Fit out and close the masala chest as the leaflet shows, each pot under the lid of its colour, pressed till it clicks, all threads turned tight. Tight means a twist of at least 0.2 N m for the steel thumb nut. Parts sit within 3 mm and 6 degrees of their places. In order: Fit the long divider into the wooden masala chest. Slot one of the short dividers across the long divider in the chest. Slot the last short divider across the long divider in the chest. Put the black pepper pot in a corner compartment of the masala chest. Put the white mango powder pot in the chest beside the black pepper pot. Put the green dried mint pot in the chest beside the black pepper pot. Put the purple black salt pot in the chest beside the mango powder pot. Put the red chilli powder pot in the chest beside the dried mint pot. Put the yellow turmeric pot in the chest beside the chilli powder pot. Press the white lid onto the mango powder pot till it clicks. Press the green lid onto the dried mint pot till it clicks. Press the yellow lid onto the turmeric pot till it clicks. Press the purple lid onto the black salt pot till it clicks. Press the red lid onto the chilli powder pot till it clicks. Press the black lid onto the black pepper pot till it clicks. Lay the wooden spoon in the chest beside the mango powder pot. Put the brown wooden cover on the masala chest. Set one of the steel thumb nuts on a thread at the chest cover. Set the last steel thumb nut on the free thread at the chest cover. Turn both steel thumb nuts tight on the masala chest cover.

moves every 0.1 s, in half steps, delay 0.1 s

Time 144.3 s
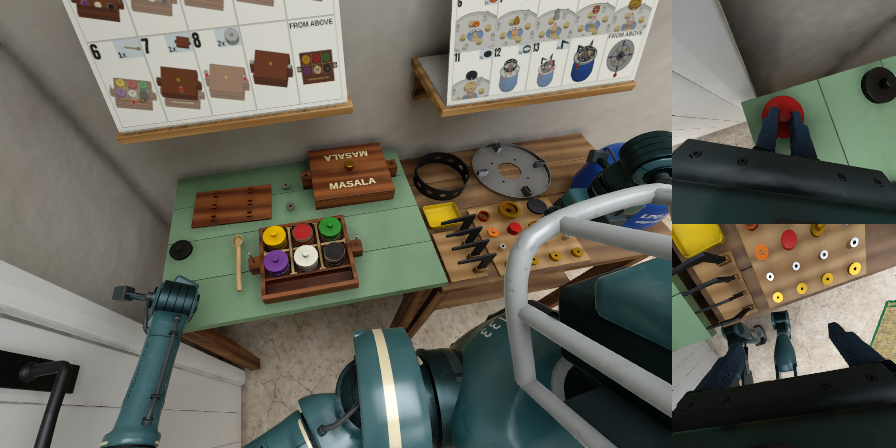C557 R611637330500600500600500507110e682600311 L398669303447583519534500594015e440610220

hold
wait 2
L500488500
L500470500
L502446501
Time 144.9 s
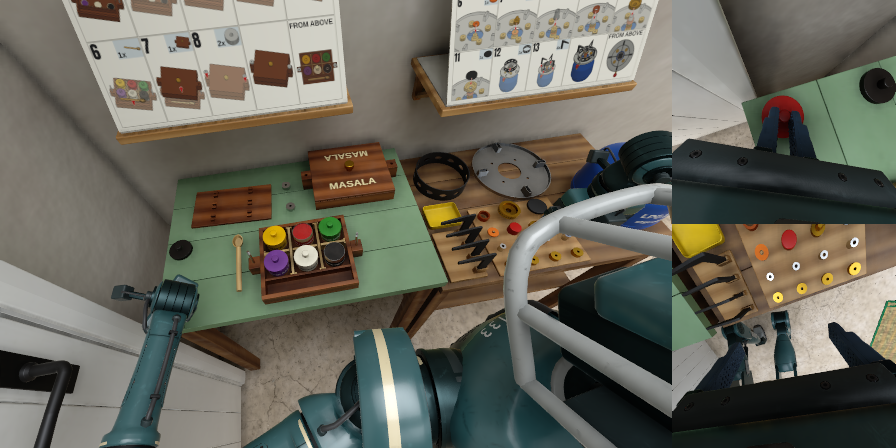C557 R611637330500600500600500506110e682600311 L398667303447583519534500594015e440610220

L510426506500502500500
L525420516500506500500e497504505
L542426526500510500500e492506517
L560444540500512500500e486504525
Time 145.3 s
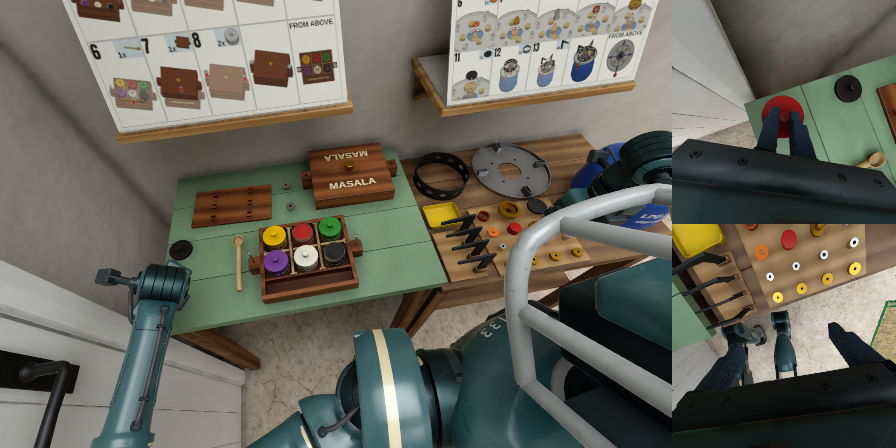C557 R611637330500600500600500506110e682600311 L402651306448583521537500593015e440610219

L577462548500514500500e481506538
L585474554500518500500
L589484555500518500500
L592490556500518500500
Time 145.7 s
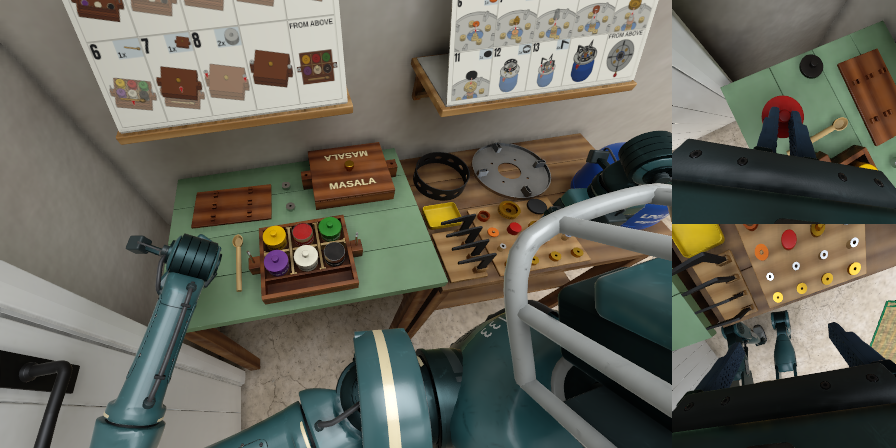C557 R611637330500600500600500506110e682600311 L419643316450583527547500588015e436611227

L592492556500518500500
L592494556500520500500
L590494557500520500500
L590496557499518498500
